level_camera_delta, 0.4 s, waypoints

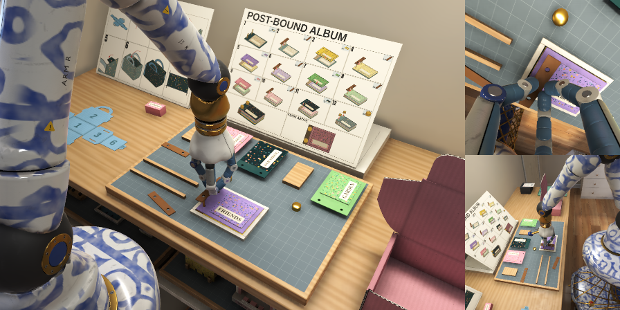R -40 577 609, 0 100 0, 83 0 -56, 7, tips 0 -14 147, 7 7 145, -8 7 145. Base. Camera 658, 0 63 78, 100 0 0

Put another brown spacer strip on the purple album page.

R499510500500500500493t500506497i497496498m502496499
